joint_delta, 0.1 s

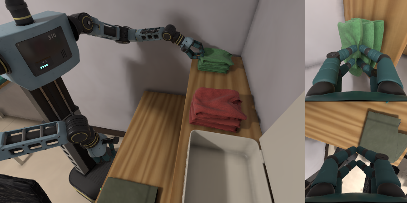R joints 71 48 -89 102 -101 66 -68, 475 -140 305, 7 24 -97, 52 -84 -17, 0, tips 19 -5 130, 19 7 131, -19 7 130, -19 -6 130. L joints 11 58 2 88 42 -43 17, 611 562 448, 83 23 -50, -48 -14 -86, 0, tips 19 12 130, 19 -4 131, -19 -8 132, -19 7 132. Torso joints 941. Base. Camera 835 -356 921, -39 63 -67, 87 49 -5

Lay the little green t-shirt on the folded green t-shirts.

Rt500502499i500497498m500496498r500504499 L479504514515500499507500t499475486i500536470m500540468r500461469 B500500500
